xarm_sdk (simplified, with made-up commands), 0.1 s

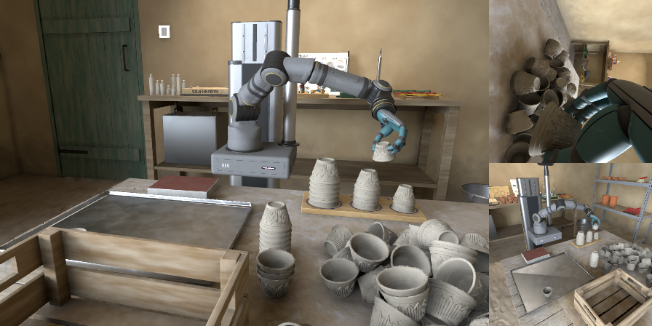R 383 450 196, 54 -41 -73, 69 71 10, 38, tips 12 12 105, 19 64 106, 3 61 106. Base. Camera 1308 284 379, -94 -21 -25, -22 97 0
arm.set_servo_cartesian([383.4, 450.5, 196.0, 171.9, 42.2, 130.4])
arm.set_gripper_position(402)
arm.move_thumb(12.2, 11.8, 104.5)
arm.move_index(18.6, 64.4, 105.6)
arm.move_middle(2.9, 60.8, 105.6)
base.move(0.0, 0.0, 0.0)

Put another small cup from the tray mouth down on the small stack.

arm.set_servo_cartesian([347.3, 511.3, 154.3, 171.7, 53.3, 145.8])
arm.set_gripper_position(250)
arm.move_thumb(13.6, 26.0, 102.4)
arm.move_index(18.2, 55.5, 104.3)
arm.move_middle(3.2, 55.1, 104.1)
